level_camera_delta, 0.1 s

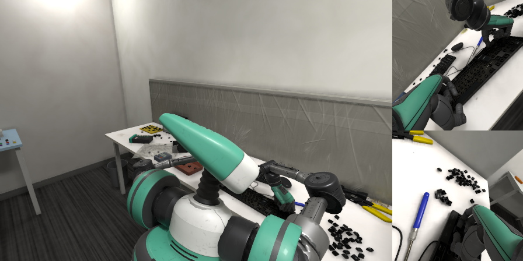R 407 686 798, -3 100 9, 61 9 -79, 4, tips 17 33 107, 18 58 107, 7 45 65, -10 42 57, -22 41 52. L 162 622 916, 1 100 0, -87 1 -49, 10, tips 18 -29 107, 18 -65 108, 7 -43 74, -10 -40 66, -21 -39 60. Base. Camera 702, 0 33 95, 100 1 0

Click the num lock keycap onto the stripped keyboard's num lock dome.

R499504500500500500496t500502498i501496498m500500500r500500500l500500500 L500500500500500500499t500500500i500500500m500500500r500500499l500500500 B500500500
